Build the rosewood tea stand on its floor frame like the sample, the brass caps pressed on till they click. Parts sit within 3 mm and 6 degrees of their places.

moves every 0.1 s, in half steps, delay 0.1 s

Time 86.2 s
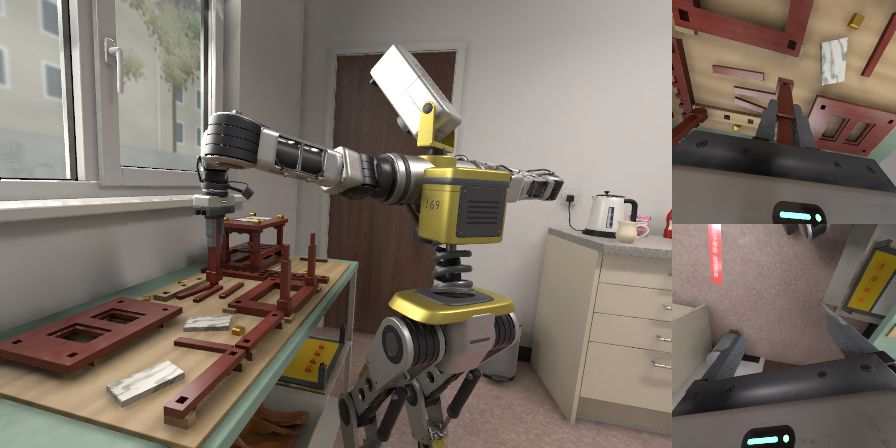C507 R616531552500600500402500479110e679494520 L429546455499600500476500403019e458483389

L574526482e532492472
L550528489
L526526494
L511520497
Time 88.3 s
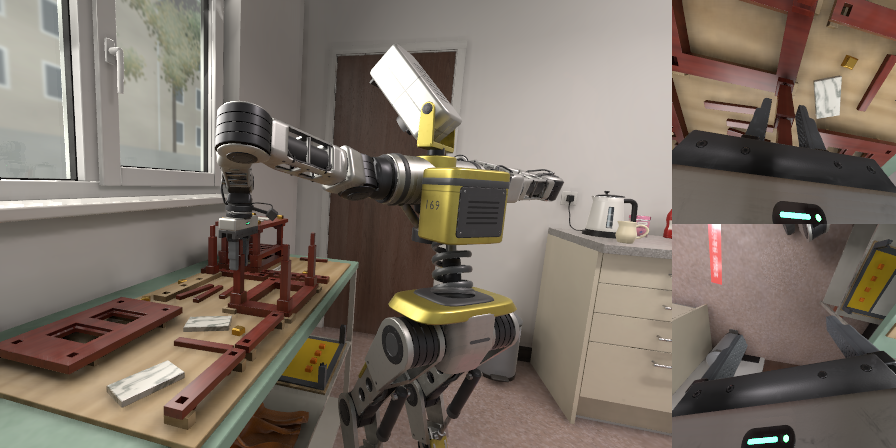C507 R616531552500600500402500479110e679494520 L441558452500600500475500403034e462482386

L500492500
L500478500
L492458502
L481438505
L459426512
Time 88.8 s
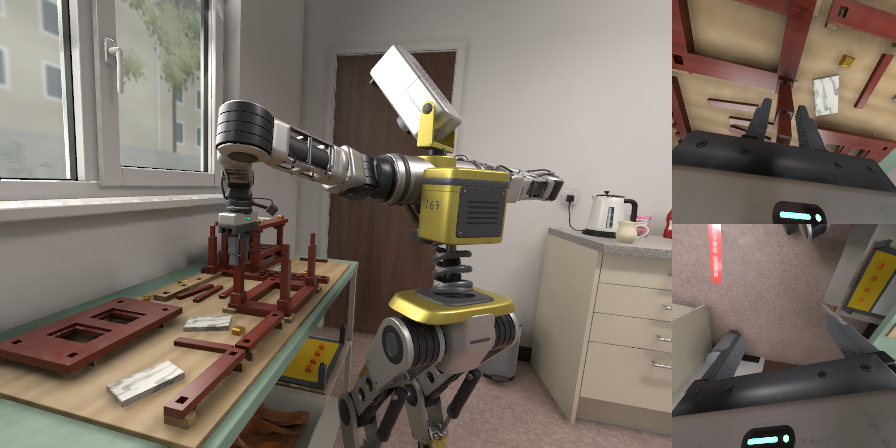C507 R616531552500600500402500479110e679494521 L441553452500600500475500403034e462482385

L431424521e468520525
L411434533
L400448545
L399464558
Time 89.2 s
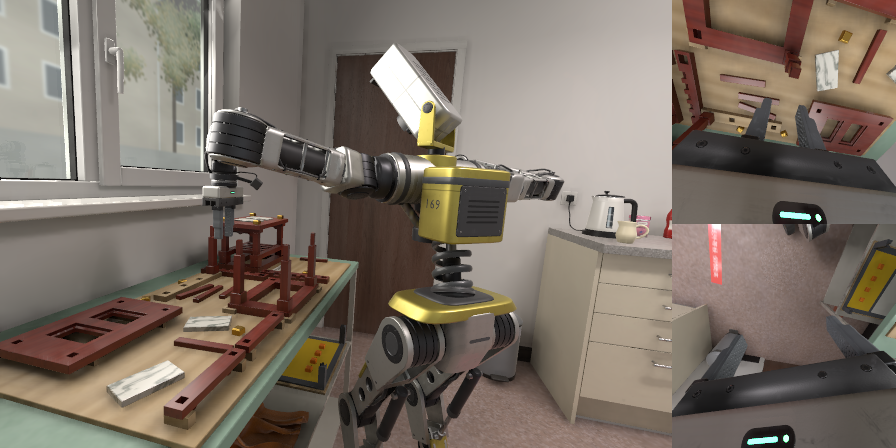C507 R616531552500600500402500479110e679493520 L427538457500600501475501403034e457485390

L402476573
L413486587
L427496599
L443502610
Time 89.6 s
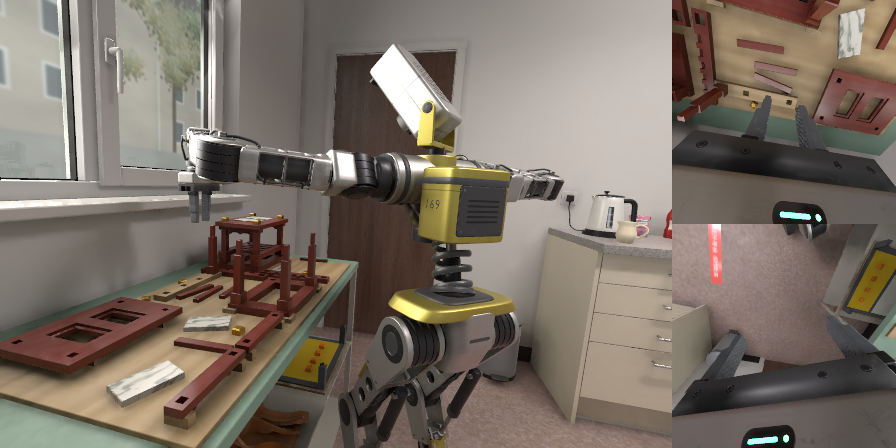C507 R616531552500600500402500479110e679493520 L407531471501600501475501403034e443493411

L459508619498500503500
L476514622
L489516618
L499518605
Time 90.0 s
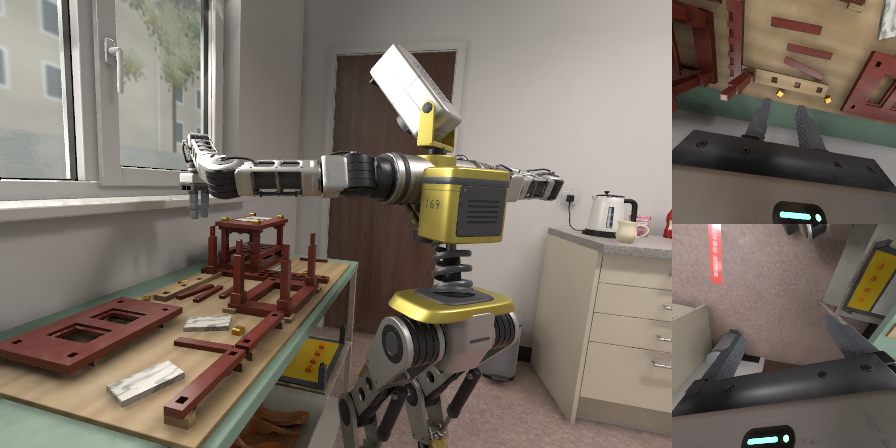C507 R616531552500600500402500479110e679493520 L399533496501600500475500403034e438501440

L505518585
L504516562
L504512541
L502510524
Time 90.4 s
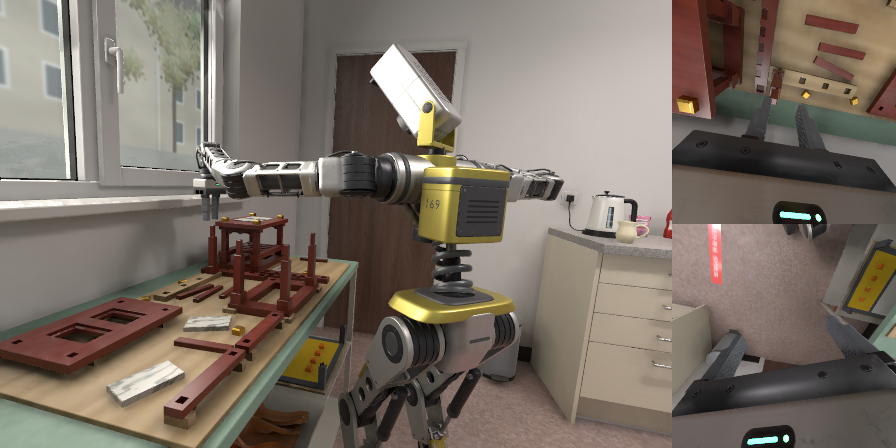C507 R616531552500600500402500479110e679493520 L400536514500600500475500403034e440501458

hold
hold
hold
L498510499
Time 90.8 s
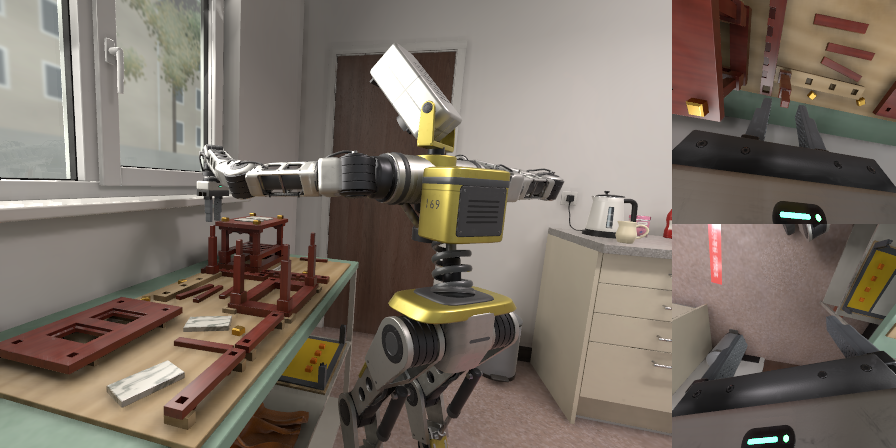C507 R616531552500600500402500479110e679493520 L400538517500600500475500403034e441501461

L498526499
L498552499e497514489
L498572499
L499578497
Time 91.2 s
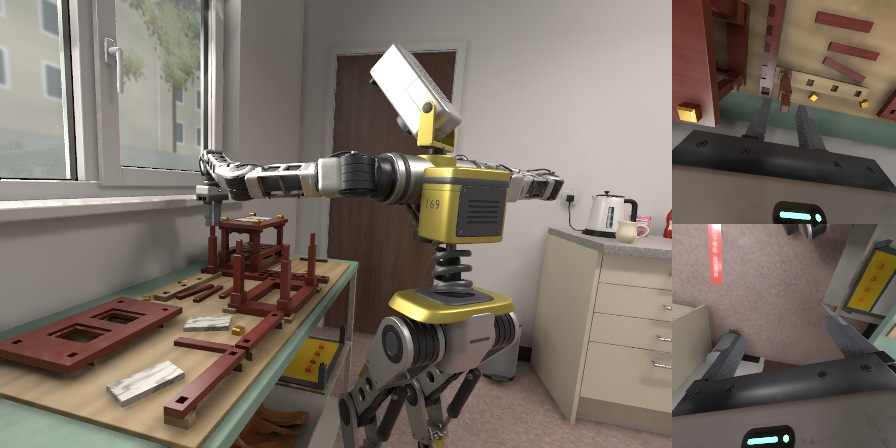C507 R616531552500600500402500479110e679494520 L400543517500600500475500403034e441503460

L501568498
L500548500
L500528500
L500512500
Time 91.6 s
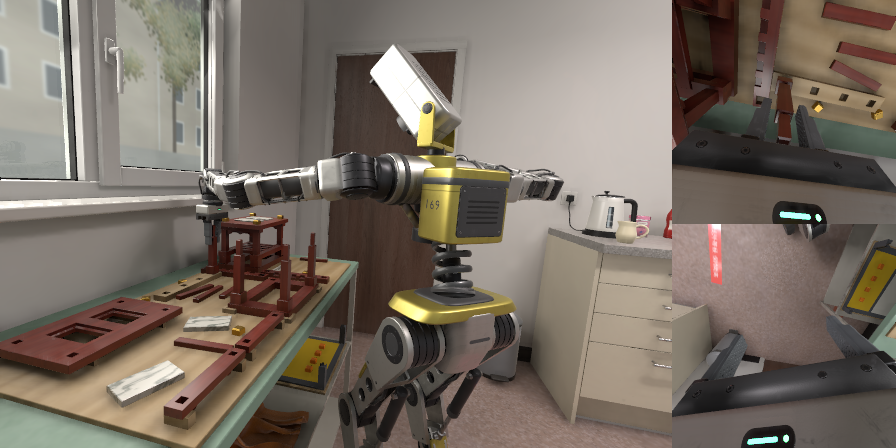C507 R616531552500600500402500479110e679494520 L400557517500600500475500403034e441509458

L500504500
hold
hold
L500500500500500500466
hold
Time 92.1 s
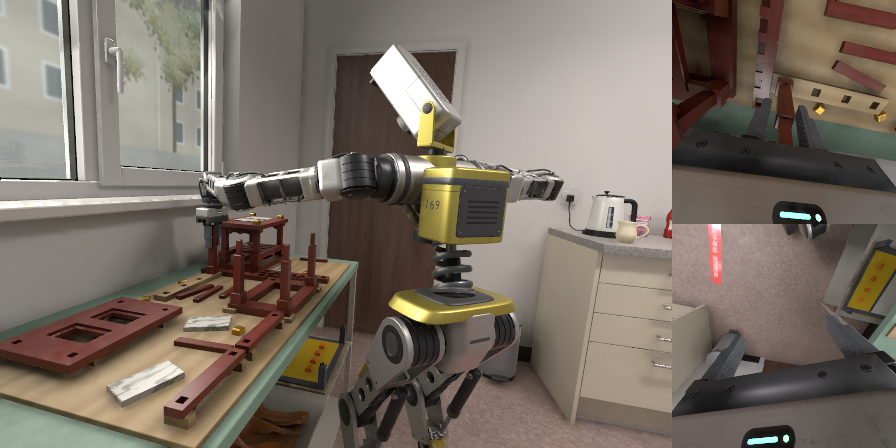C507 R616531552500600500402500479110e679494520 L400559517500600500475500403034e441510458

hold
hold
L500492500
L500480500
L505466498
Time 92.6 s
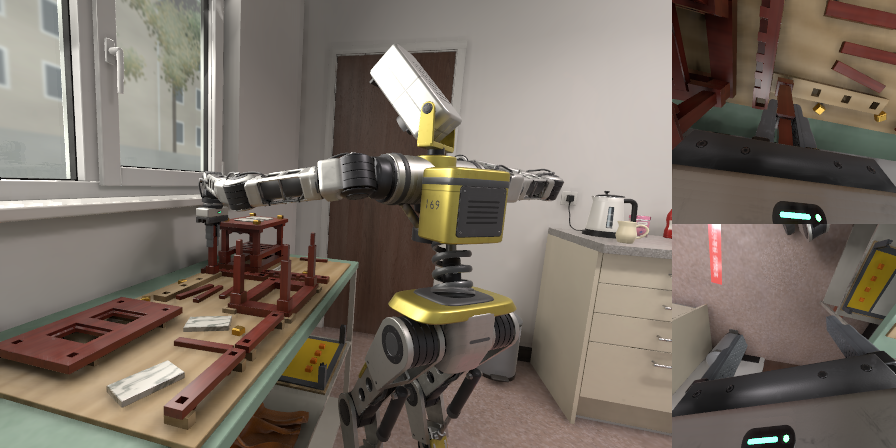C507 R616531552500600500402500479110e679494520 L400559517500600500475500403019e441509458

L514456496
L534452492
L563456485
L590468479
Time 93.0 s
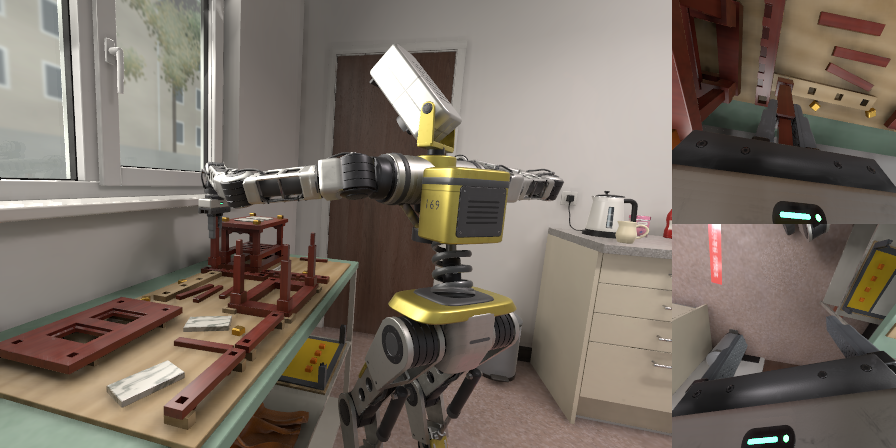C507 R616531552500600500402500479110e679494520 L403550516499600500475500403019e440507455

L608478475
L619488472
L621496471e498496446
L617504471e499494456
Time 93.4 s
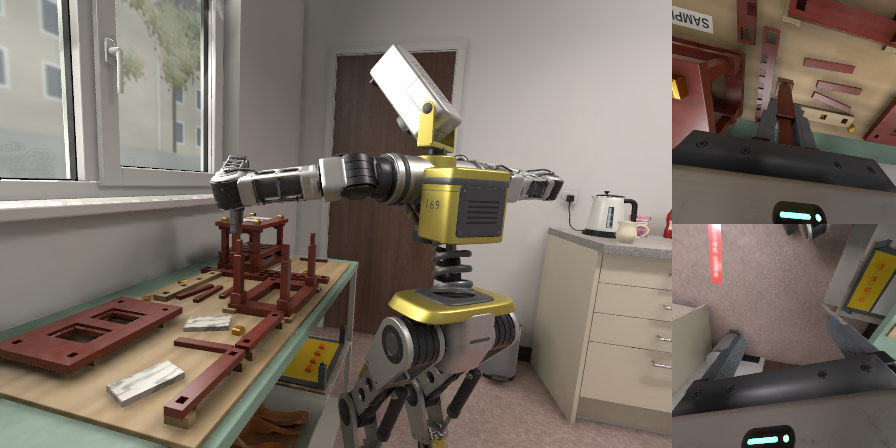C507 R616531552500600500402500479110e679494520 L424545511499600500475500403019e439508442

L611512473e500496470
L597520478
L577528481499498497500
L551528487
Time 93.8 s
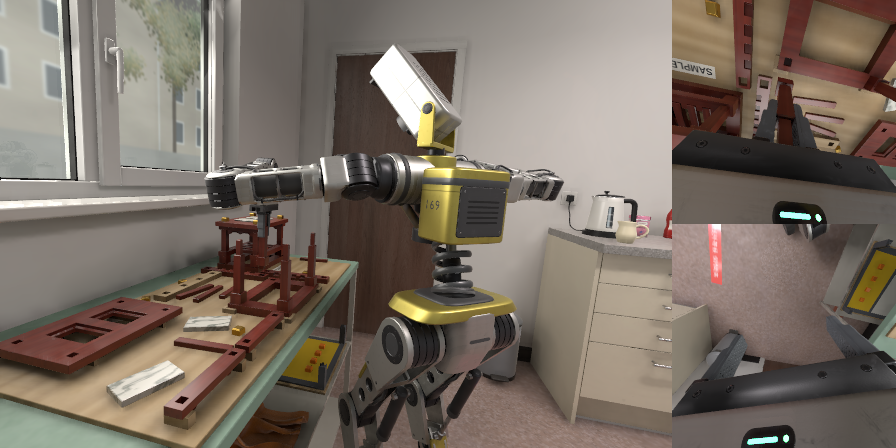C507 R616531552500600500402500479110e679494520 L447547505499600500475500403019e439507435

L526528494
L510520499
hold
hold
